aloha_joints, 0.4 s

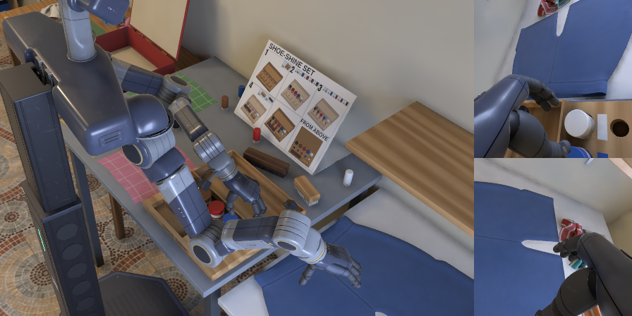R joints 71 45 3 87 26 -104 -36, 311 -636 213, 0 0 -100, 91 -41 0, 96, tips 15 -12 123, 21 106 124, 4 106 125, -13 107 122, -28 104 102. L joints -30 63 -76 73 33 -68 49, 313 -302 117, -1 0 -100, -59 80 0, 52, tips 15 -14 124, 24 -80 126, 6 -80 125, -10 -40 66, -21 -39 59. Torso joints 663. Base. Camera -340 -1125 1290, 44 59 -67, 82 -57 4
[-0.526, 1.096, -1.322, 1.276, 0.572, -1.195, 0.862, 0.54, 0.015, -0.014, 0.124, 0.024, -0.080, 0.126, 0.006, -0.080, 0.125, -0.010, -0.040, 0.066, -0.021, -0.039, 0.059, 1.241, 0.786, 0.047, 1.515, 0.455, -1.819, -0.634, 1.00, 0.015, -0.012, 0.123, 0.021, 0.106, 0.124, 0.004, 0.106, 0.125, -0.013, 0.107, 0.122, -0.028, 0.104, 0.102, 0.663, 0.000, 0.000, 0.000]

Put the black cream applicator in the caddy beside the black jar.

[-0.240, 1.021, -1.399, 1.588, 0.527, -1.307, 0.902, 0.54, 0.015, -0.014, 0.124, 0.024, -0.080, 0.126, 0.006, -0.080, 0.125, -0.010, -0.040, 0.066, -0.021, -0.039, 0.060, 1.241, 0.783, 0.047, 1.516, 0.455, -1.816, -0.636, 1.00, 0.015, -0.012, 0.123, 0.021, 0.106, 0.124, 0.004, 0.106, 0.125, -0.013, 0.107, 0.122, -0.028, 0.104, 0.102, 0.664, 0.000, 0.000, 0.000]
